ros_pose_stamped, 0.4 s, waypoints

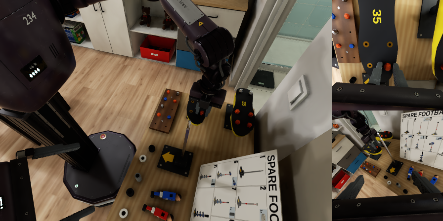R 370 -241 334, 53 64 -56, 56 -76 -33, 110. L 591 114 150, 0 0 -100, 99 -13 0, 24. Base. Camera 551 -282 669, -15 57 -81, 97 25 0
right_pose: {position: {x: 0.3699, y: -0.2410, z: 0.3341}, orientation: {x: -0.859, y: -0.206, z: -0.377, w: 0.280}}
right_gripper: {position: 0.1100}
left_pose: {position: {x: 0.5906, y: 0.1136, z: 0.1495}, orientation: {x: 0.751, y: 0.661, z: 0.002, w: 0.001}}
left_gripper: {position: 0.0242}
base: {forward: 0.0000, left: 0.0000, turn_left: 0.000}

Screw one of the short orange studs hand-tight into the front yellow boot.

right_pose: {position: {x: 0.3698, y: -0.2411, z: 0.3342}, orientation: {x: -0.859, y: -0.206, z: -0.377, w: 0.279}}
left_pose: {position: {x: 0.5910, y: 0.1138, z: 0.1495}, orientation: {x: 0.376, y: 0.927, z: 0.003, w: 0.000}}
base: {forward: 0.0001, left: 0.0000, turn_left: 0.000}
